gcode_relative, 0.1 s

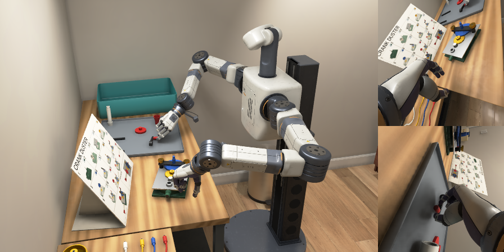R 520 -207 27, 68 -18 -72, 31 95 5, 17, tips 15 24 125, 16 68 126, 7 44 74, -10 40 66, -22 39 60. L 489 411 132, 0 0 -100, -64 77 0, 40, tips 15 -20 124, 23 -75 125, 6 -75 125, -10 -41 65, -22 -39 59. Base. Camera 677 1453 926, -16 -88 -45, -98 20 -2

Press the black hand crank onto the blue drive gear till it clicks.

T1 G91 G1 X2.2 Y-1.2 Z-2.6 A0.0 B0.0 C0.0 S13.8
T1 M100 (thumb) 0.1 1.7 -0.5
T1 M100 (index) 0.0 -2.1 -0.4
T2 G91 G1 X0.0 Y0.0 Z0.0 A0.0 B0.0 C0.0 S40.2
